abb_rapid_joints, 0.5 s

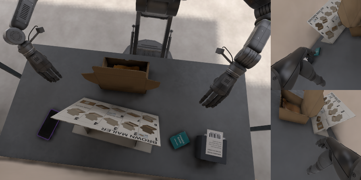R joints 48 71 -57 66 118 -62 -72, 457 -490 871, 1 2 -100, 62 79 2, 92, tips 15 -7 124, 21 100 125, 4 100 125, -13 101 122, -27 99 105. L joints 20 64 -26 108 67 -41 -3, 480 298 913, 23 -13 -97, -83 49 -26, 96, tips 15 12 123, 21 -106 124, 4 -106 126, -13 -107 122, -28 -105 102. Torso joints 325. Base. Camera 744 -20 1655, -30 -3 -95, -15 99 1
T_ROB_R: MoveAbsJ [48.4,70.8,-56.7,66.4,118.2,-61.9,-72.5], vmax, fine, tool0;
T_ROB_R: g_MoveTo 92.0;
T_ROB_R: Set_thumb [15.1,-6.9,124.4];
T_ROB_R: Set_index [21.3,100.0,125.5];
T_ROB_R: Set_middle [3.7,100.2,125.4];
T_ROB_R: Set_ring [-12.8,101.1,122.0];
T_ROB_R: Set_little [-27.2,98.9,105.1];
T_ROB_L: MoveAbsJ [19.9,63.7,-26.2,108.4,67.4,-41.0,-3.4], vmax, fine, tool0;
T_ROB_L: g_MoveTo 96.0;
T_ROB_L: Set_thumb [14.7,11.8,123.1];
T_ROB_L: Set_index [21.3,-105.8,124.2];
T_ROB_L: Set_middle [4.2,-106.4,125.6];
T_ROB_L: Set_ring [-12.9,-106.6,121.8];
T_ROB_L: Set_little [-28.4,-104.5,102.2];
Set_torso [325.4];
Set_base [0.0,0.0,0.0];

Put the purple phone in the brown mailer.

T_ROB_R: MoveAbsJ [48.5,70.8,-56.7,66.5,118.0,-61.9,-72.3], vmax, fine, tool0;
T_ROB_R: Set_thumb [15.2,-6.3,124.3];
T_ROB_R: Set_middle [3.8,100.4,125.4];
T_ROB_R: Set_ring [-12.8,101.3,122.0];
T_ROB_R: Set_little [-27.9,100.4,104.3];
T_ROB_L: MoveAbsJ [19.9,63.7,-26.1,108.2,67.6,-40.9,-3.6], vmax, fine, tool0;
T_ROB_L: Set_thumb [14.8,12.0,123.4];
T_ROB_L: Set_index [21.3,-105.4,124.7];
T_ROB_L: Set_ring [-12.8,-106.8,121.7];
T_ROB_L: Set_little [-28.4,-104.7,102.2];
Set_base [40.5,-129.3,14.6];
